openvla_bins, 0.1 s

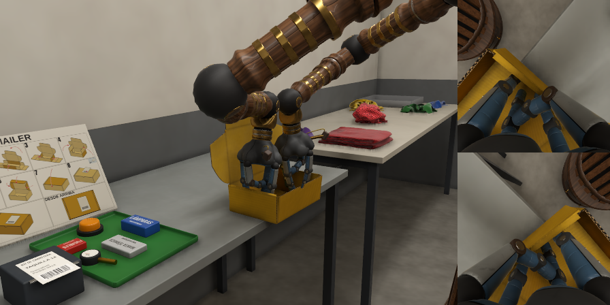R 236 94 1423, 16 91 39, -62 40 -68, 0, tips 0 33 123, 32 16 188, -1 36 190, -29 16 189. L 78 140 1240, -11 99 8, -63 -1 -78, 0, tips 0 -33 126, 31 -16 189, -1 -38 191, -31 -16 189. Base. Camera 1255, -2 -97 -23

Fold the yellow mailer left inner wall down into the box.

131 127 131 129 128 127 0 128 128 128 128 128 128 128 128 128 128 128 128 125 129 125 128 128 128 0 128 128 128 128 128 128 128 128 128 128 128 128 128 128 128
